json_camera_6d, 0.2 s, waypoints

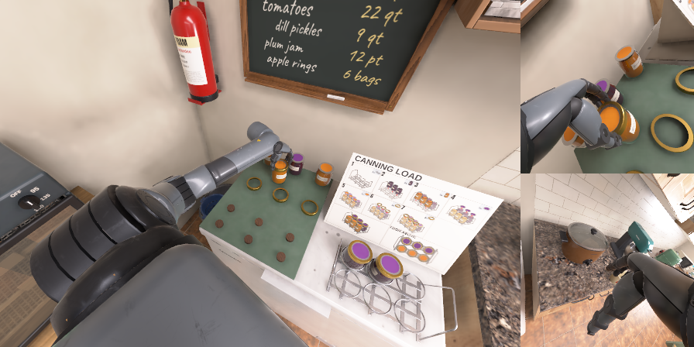R 626 280 148, 2 66 75, 97 -20 15, 96, tips 17 -13 122, 29 106 123, 6 107 125, -18 107 121. L 89 -41 868, -2 67 74, -82 41 -39, 65, tips 16 -6 123, 27 -87 125, 6 -88 124, -14 -43 56. Base. Camera 740, 0 -66 -75
{"right": {"position": [0.626, 0.280, 0.148], "rotation": [-0.253, -0.724, 0.641, 0.967, -0.205, 0.151], "gripper": 0.096, "thumb": [0.017, -0.013, 0.122], "index": [0.029, 0.106, 0.123], "middle": [0.006, 0.107, 0.125], "ring": [-0.018, 0.107, 0.121]}, "left": {"position": [0.089, -0.041, 0.868], "rotation": [0.568, 0.620, -0.541, -0.823, 0.412, -0.392], "gripper": 0.065, "thumb": [0.016, -0.006, 0.123], "index": [0.027, -0.087, 0.125], "middle": [0.006, -0.088, 0.124], "ring": [-0.014, -0.043, 0.056]}, "base": [0.000, 0.000, 0.000]}

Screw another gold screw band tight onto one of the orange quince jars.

{"right": {"position": [0.627, 0.281, 0.149], "rotation": [-0.253, -0.725, 0.641, 0.967, -0.205, 0.151], "gripper": 0.096, "thumb": [0.017, -0.013, 0.122], "index": [0.029, 0.106, 0.124], "middle": [0.006, 0.107, 0.125], "ring": [-0.018, 0.107, 0.121]}, "left": {"position": [0.091, -0.042, 0.866], "rotation": [0.825, 0.434, -0.361, -0.564, 0.612, -0.554], "gripper": 0.050, "thumb": [0.020, -0.041, 0.118], "index": [0.026, -0.070, 0.124], "middle": [0.006, -0.071, 0.121], "ring": [-0.014, -0.043, 0.056]}, "base": [0.000, 0.000, 0.000]}
